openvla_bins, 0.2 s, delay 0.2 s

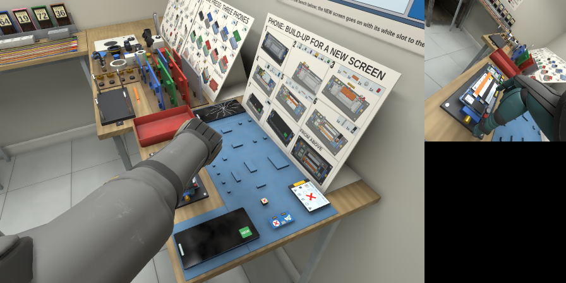R -60 80 601, 6 74 67, -34 -61 71, 56, tips 14 -8 104, 13 86 105, 5 36 63. Base. Camera 508, -5 -75 -66

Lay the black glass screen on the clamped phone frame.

146 151 108 129 126 126 178 128 128 128 128 128 128 128 128 128 128 128 128
